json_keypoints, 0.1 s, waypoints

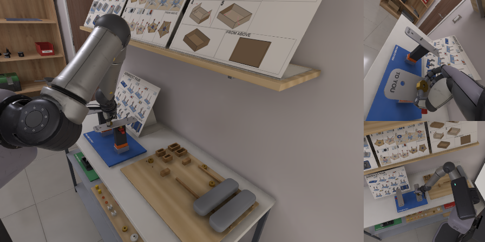R 496 -78 173, 0 2 -100, 96 26 0, 11, tips 13 22 91, 15 54 92, 6 38 53, -8 36 47. Base. Camera -292 -486 655, 88 9 -47, 13 -99 5
{"arm": {"points": [496.3, -79.4, 292.9, 480.8, -81.6, 172.9, 510.8, -73.5, 172.9], "thumb": [12.9, 21.9, 91.3], "index": [15.4, 53.6, 92.4], "middle": [5.6, 37.5, 52.9], "ring": [-8.5, 36.4, 46.8]}, "base": [0.0, 0.0, 0.000]}

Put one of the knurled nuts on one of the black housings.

{"arm": {"points": [492.8, -79.5, 292.6, 485.2, -73.4, 172.6, 501.1, -85.5, 172.7], "thumb": [14.3, 28.3, 88.1], "index": [16.6, 43.8, 88.1], "middle": [5.8, 37.0, 53.6], "ring": [-8.5, 36.5, 46.8]}, "base": [0.2, 0.3, 0.000]}
